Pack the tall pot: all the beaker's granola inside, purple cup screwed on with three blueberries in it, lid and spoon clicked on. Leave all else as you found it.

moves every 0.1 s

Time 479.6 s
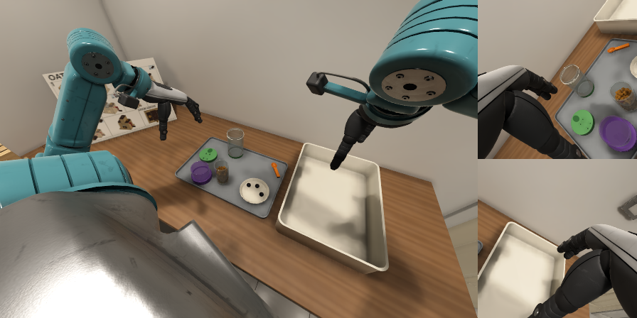C548 R555559311500600500569500572096t515488623i521606624m504606625e590517241 L457571345500600500431500428096t515512623i521394624m504394625e398575304 E544548

hold
B500503503
B499512511
B497523522
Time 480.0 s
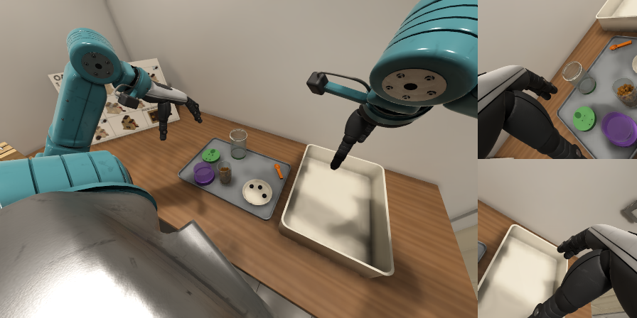C548 R555559311500600500569500572096t515488623i521606624m504606625e590517240 L457571345500600500431500428096t515512623i521394624m504394625e398575304 E544548

B495535533
B494545542
B492552550
B491558556
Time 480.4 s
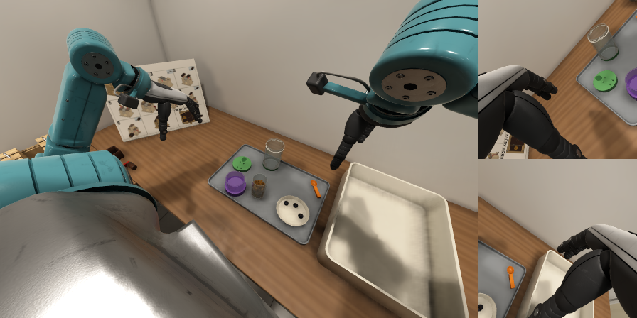C548 R555559311500600500569500572096t515488623i521606624m504606625e593517237 L457571345500600500431500428096t515512623i521394624m504394625e402575304 E544548

B490562560
B490564562
B489564561
B490561559
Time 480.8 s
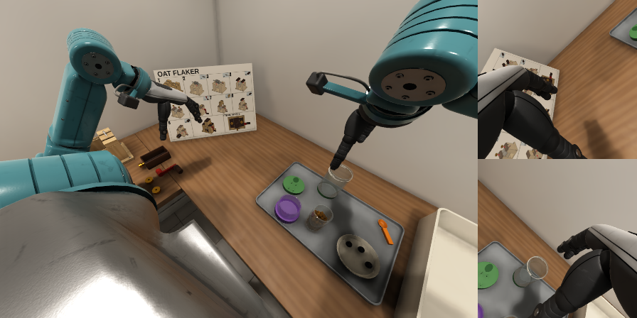C548 R555559311500600500569500572096t515488623i521606624m504606625e593517237 L457571345500600500431500428096t515512623i521394624m504394625e402575303 E544548

B491557554
B493550548
B494541540
B495531531
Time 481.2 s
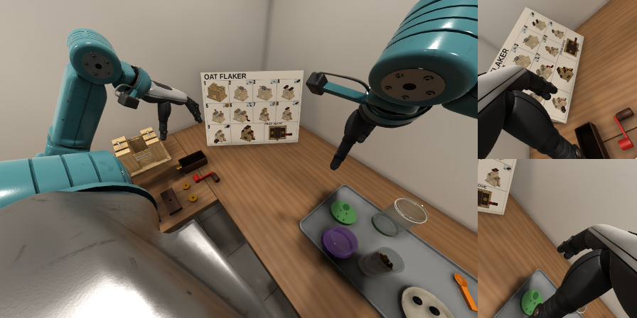C548 R555559311500600500569500572096t515488623i521606624m504606625e592517239 L457571345500600500431500428096t515512623i521394624m504394625e400575303 E544547

B497521520
B499510509
hold
hold
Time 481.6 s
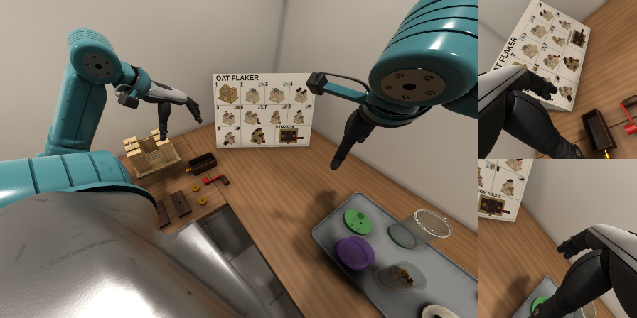C548 R555559311500600500569500572096t515488623i521606624m504606625e590517241 L457571345500600500431500428096t515512623i521394624m504394625e397575304 E544548

hold
hold
hold
hold
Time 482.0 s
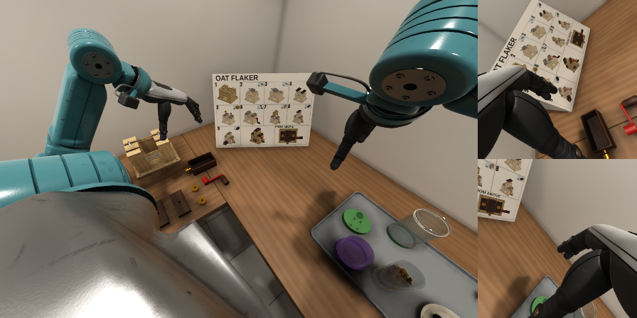C548 R555559311500600500569500572096t515488623i521606624m504606625e590517241 L457571345500600500431500428096t515512623i521394624m504394625e398575304 E544548

hold
E488500
E464500
E432500
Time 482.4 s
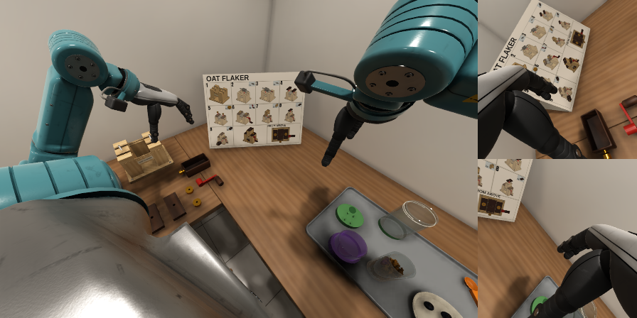C548 R548559315500600500563500578096t515488623i521606624m504606625e589517249 L448571341500600500437500422096t515512623i521394624m504394625e392575295 E539548

E400500
E375500
E358499
E353499
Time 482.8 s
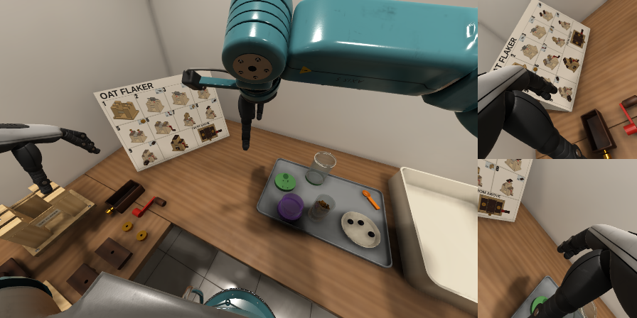C548 R498559328500600500514500599096t515488623i521606624m504606625e567517291 L398571299500600500486500401096t515512623i521394624m504394625e373575231 E509547

E360499
E378500
E406500
E441500
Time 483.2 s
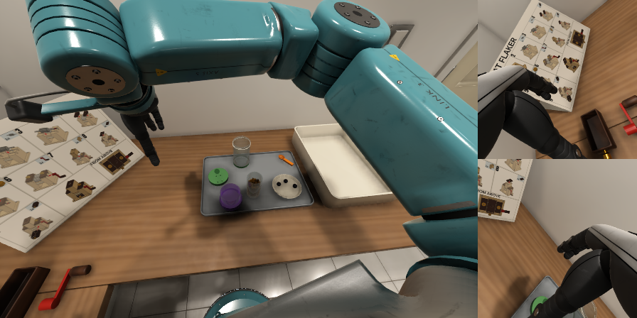C548 R450559314500600500464500593096t515488623i521606624m504606625e528517316 L377571240500600500536500407096t515512623i521394624m504394625e389575169 E480547

hold
hold
hold
hold
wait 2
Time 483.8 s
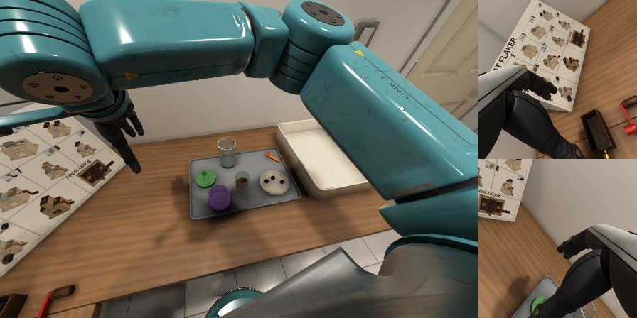C548 R444559311500600500458500591096t515488623i521606624m504606625e522517318 L377571232500600500542500409096t515512623i521394624m504394625e393575162 E476547

R503498502489504505500t500501501i500499501m500498500 L508499511502502489500t500499500i500501500m500502500e494487499
R506497505476509509500t500507501i500493501m500493500 L518499524504504478500t500496501i500505501m500505500e489481500
R510496508466513513500t500511501i500488501m500488500 L527499538505507467500t500495501i500506501m500505500e484481507
R511496508462514515500t500514501i500487501m500488500 L532500545507508460500t500492501i500507501m500505500e484489516
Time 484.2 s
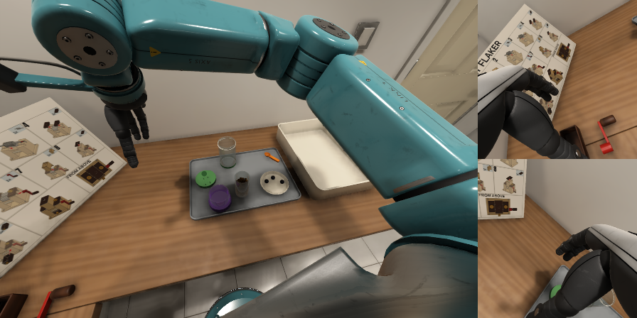C548 R446558311487595472467523592089t515495624i521598625m504599625e529523323 L384571242528596504536493407095t515509624i521399625m504398625e389569163 E476547

R511497507460515516500t500506500i500495500m500495500 L536500549507509457500m500505500e484492519
R511498507460515516500t500505500i500496500m500495500 L538501550507509458500t500494501m500502500
R511498508464514514500t500506500i500497500m500497500 L535502546506508464500t500481501i500512501m500507500
R510498507470512512500t501520500i500488500m500493500 L530503540505506471500t500496500i500502500m500502500
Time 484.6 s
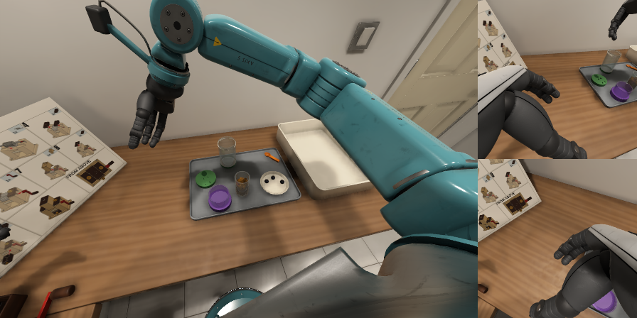C548 R449555313459561432475564572071t515504624i521590626m504591625e544538328 L401570262577564504517486402078t515498625i521406626m504403625e382564170 E476547

R509499506473511511500t500503500i500499500m500499500 L528503536505505475500t500505499i500497499
R509499506473511510500t500495500 L527504535505505477500
R510499508473512510500m500501500 L527505535504505479500
R510499509472512510500 L529506537503505480500
